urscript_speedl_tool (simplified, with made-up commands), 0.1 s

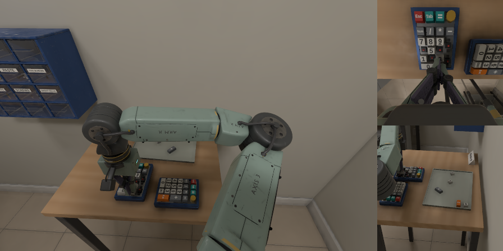R -177 455 270, 0 100 0, 100 0 -5, 0. Base. Camera 510, 0 62 78, 100 0 0

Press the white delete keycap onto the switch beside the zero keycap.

speedl(in_tool([0.000, 0.000, 0.000, 0.00, 0.00, 0.00]), a=5)
rq_move(255)
set_base([0.000, 0.000, 0.00])
